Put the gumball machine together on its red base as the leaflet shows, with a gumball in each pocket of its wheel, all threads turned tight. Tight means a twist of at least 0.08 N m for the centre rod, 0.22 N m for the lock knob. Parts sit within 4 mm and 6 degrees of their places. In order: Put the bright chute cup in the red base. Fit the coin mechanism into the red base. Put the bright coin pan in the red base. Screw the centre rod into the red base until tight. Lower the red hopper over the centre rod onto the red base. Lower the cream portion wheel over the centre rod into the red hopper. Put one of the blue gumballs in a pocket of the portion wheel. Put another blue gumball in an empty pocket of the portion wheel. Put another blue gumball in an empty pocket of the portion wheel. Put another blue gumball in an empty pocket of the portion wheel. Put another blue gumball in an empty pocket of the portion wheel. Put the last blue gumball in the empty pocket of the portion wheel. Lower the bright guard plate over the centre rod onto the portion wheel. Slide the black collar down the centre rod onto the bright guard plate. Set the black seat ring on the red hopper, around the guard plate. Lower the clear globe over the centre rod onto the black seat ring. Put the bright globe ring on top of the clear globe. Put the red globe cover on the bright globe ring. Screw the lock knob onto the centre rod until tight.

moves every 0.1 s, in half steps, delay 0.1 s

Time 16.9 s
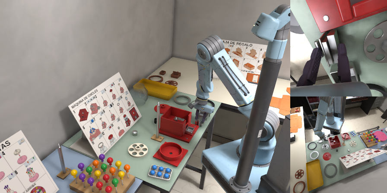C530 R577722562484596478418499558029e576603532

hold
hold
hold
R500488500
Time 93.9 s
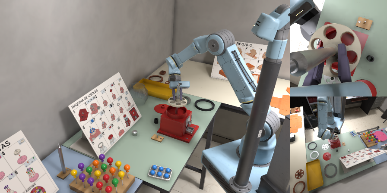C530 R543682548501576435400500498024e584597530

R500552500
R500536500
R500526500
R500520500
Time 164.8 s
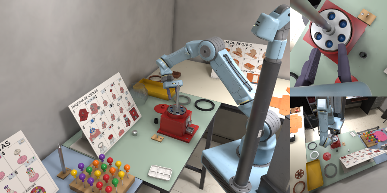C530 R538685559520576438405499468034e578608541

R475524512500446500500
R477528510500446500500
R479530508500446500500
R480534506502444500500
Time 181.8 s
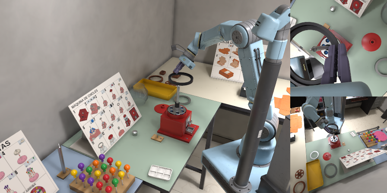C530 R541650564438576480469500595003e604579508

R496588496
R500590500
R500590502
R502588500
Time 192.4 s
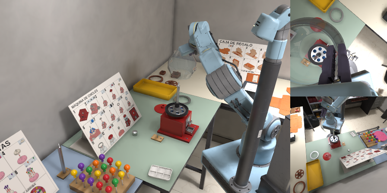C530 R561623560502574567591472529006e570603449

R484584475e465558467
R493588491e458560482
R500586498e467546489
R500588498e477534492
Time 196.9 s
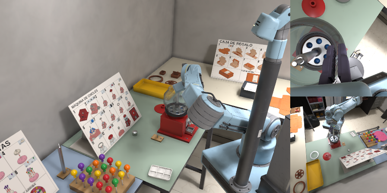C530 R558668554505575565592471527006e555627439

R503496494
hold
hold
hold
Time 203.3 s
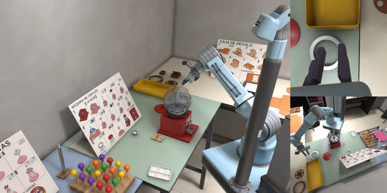C530 R565704641439576521531498595024e582627560

R500558498498492502500
R500530500498494500500
R500512500
R500500498500500500500
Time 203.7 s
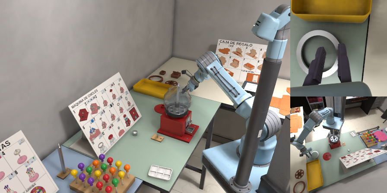C530 R565718641436576515524501597024e584635566

hold
R500500500
R502510502
R506524503
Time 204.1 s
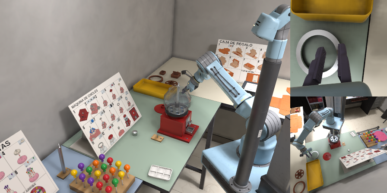C530 R565718640436576515524501597024e584635566

R506534501
R502536500
R500528498
R498520496
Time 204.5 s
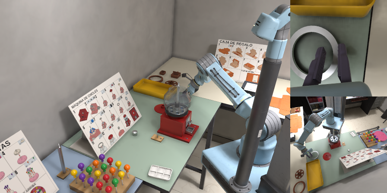C530 R566724641436576515524501597024e584639568

hold
R500502498
R500500500500500500476
R500500500
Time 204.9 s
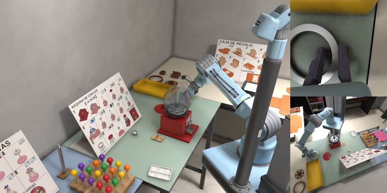C530 R566727640436576515524501597024e584641568

hold
hold
hold
hold
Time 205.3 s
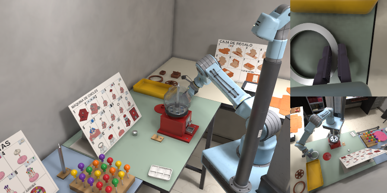C530 R566727640436576515524501597012e584641568

R500488500
R500476500
R500470500
R500474500e495488490
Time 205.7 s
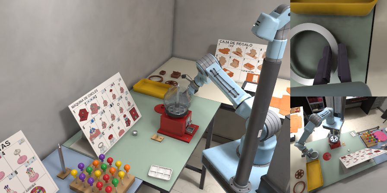C530 R566724640436576515524501597012e584639568

R500484500
R500494500
hold
hold
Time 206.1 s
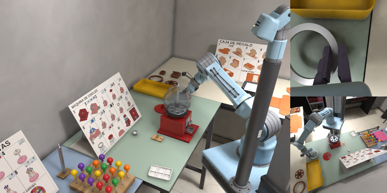C530 R566721640436576515524501597012e584637566

R497480494500496500500
R495454488500492500500
R492424479500488500500
R492404475500484500500
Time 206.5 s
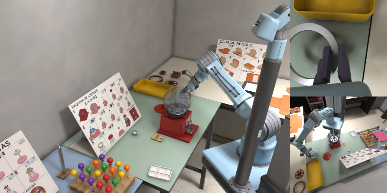C530 R565716639436576513521500598012e584634565

R489388471500480500500
R487380469498480500500
R487376467498480500500e515436461
R489378467500478500500e515442463
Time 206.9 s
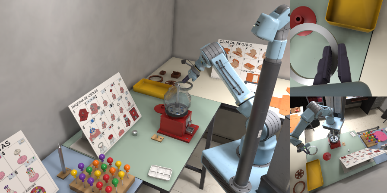C530 R563692633435576505507500600012e587619558

R487378465500478500500
R485380461500478500500
R482384451500478500500
R477392440498478500500
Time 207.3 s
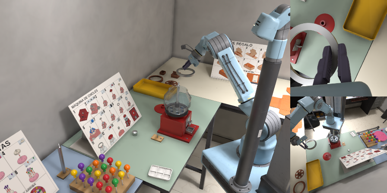C530 R561666625435576494491500600012e591606549

R471408422498478500500
R463428403500478500500
R458458389500478500500
R455484381500478500500
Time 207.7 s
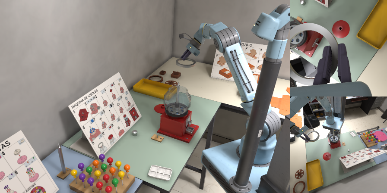C530 R555646608437576484475500597012e595594536

R455500381498478500500
R455506379498478500500e504468427
R455514377500478500500
R460522385500480498500
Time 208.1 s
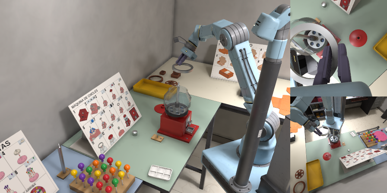C530 R545645582440576474460499592012e596585519

R470540410498484498500
R478558438498488500500
R489558471
R497546490500498500500
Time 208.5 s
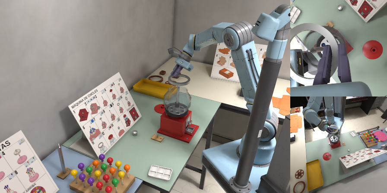C530 R538653562444576467449500586012e596582510

R500526500
hold
hold
R500500500
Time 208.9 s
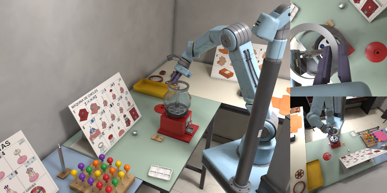C530 R538660560444576466448500585012e594583511

R500502500
R500508498
R498514496
R498518496
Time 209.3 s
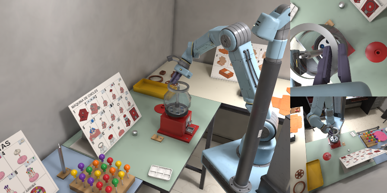C530 R537661560444576466448499585012e594583512

R500518498
R502514502
R500512502
hold
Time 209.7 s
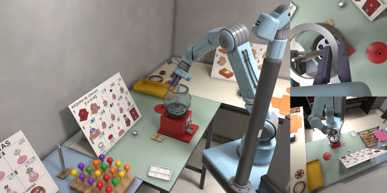C530 R537665560444576466448499585012e593584512

R500502500
hold
hold
R500502500500500500510
hold
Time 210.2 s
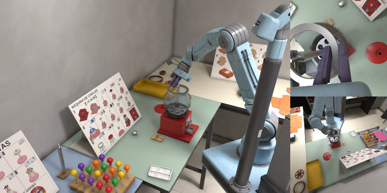C530 R537665560444576466448499585012e592585513

hold
hold
hold
R498498502
hold
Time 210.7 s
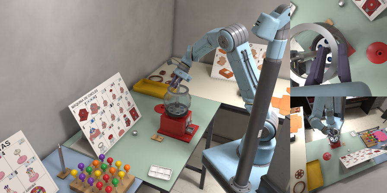C530 R537665560444576466448499585022e592585513

R498500502
hold
hold
hold
R511488507
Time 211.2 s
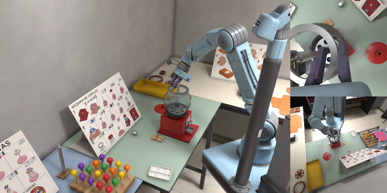C530 R537665560444576466448500585022e592585513

R516472517500498500517
R498460540500494500500
R474458565500488500500
R463470586500484500500
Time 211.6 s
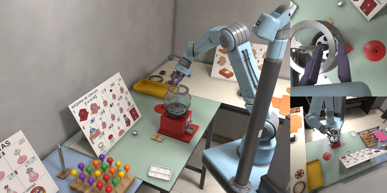C530 R538660565445576465446499584036e593585515

R464482595500482500500e455562584
R466506597500482500500e456576594
R472534593500482500500
R481570576500480502500
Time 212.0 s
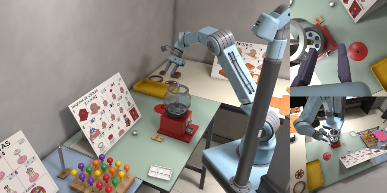C530 R530656585450576458436500577039e584598532

R488600549500480502500
R492616529500480500500
R496620520500480500500
R497622516500482502500
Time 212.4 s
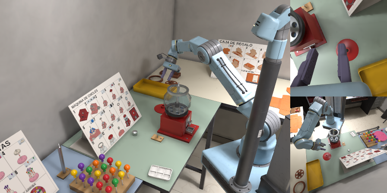C530 R527675597457576451425500566039e579615549

R497620514500482502500
R499612512500482500500
R499608512500482498500e481586532
R499584508500488500500
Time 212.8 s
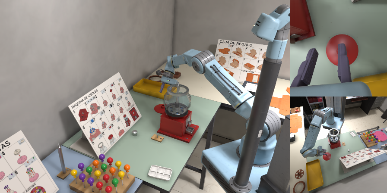C530 R527701600464576445416500554039e575633559

R499560506500492500500
R500530504
R498510502500498500500
hold
